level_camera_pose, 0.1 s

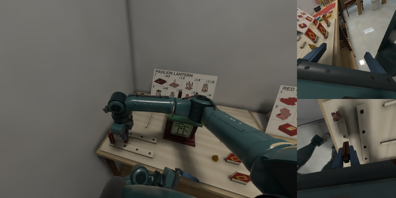R -112 461 306, 0 100 0, 28 0 96, 18. L 154 531 93, 90 39 -21, -41 55 -73, 110. Base. Camera 589, 0 62 79, 100 0 0
R472615326500600500528500596018 L538633273590539479459555427110 B500500500

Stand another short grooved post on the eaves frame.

R482607327500600500528500596000 L539633273
